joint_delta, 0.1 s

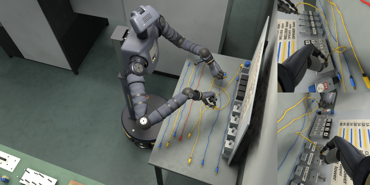R joints 53 60 -54 119 47 -52 -25, 581 -222 207, 67 -26 -70, 37 93 0, 1, tips 15 36 124, 16 59 126, 7 45 63, -10 43 56, -22 42 51. L joints 26 23 -33 111 24 -62 -46, 589 98 105, 69 21 -70, -29 96 0, 2, tips 15 -35 124, 16 -58 126, 7 -45 63, -10 -43 56, -22 -41 51. Torso joints 744. Base. Camera 582 -1163 1689, -27 50 -82, 94 34 -11

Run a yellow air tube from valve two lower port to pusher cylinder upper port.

R526477477449601550368499t502515495i502485495m500500500r500500500l500500500 L546486459439582541424499t502486495i502514495m500500500r500500501l500500500 B500500500
